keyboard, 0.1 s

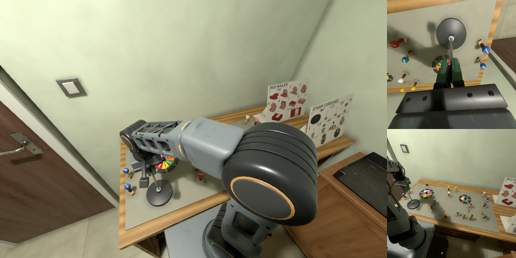R -164 460 281, 0 100 1, -91 0 -41, 8. Base. Camera 674, 0 66 75, 100 0 0

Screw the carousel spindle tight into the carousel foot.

> e10 x8
